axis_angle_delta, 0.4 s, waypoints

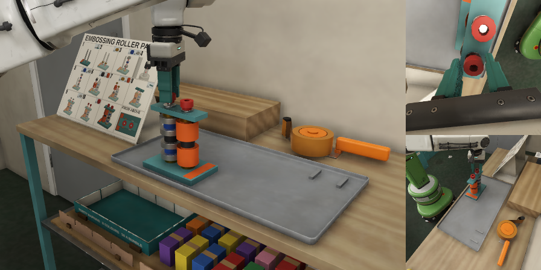R 752 134 188, 0 0 -100, -83 -56 0, 38. Camera 248 -585 432, 60 71 -37, 76 -64 0

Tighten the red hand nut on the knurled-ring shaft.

position: 0.0 0.0 0.0; rotation: 0.00 0.00 1.00 56.6
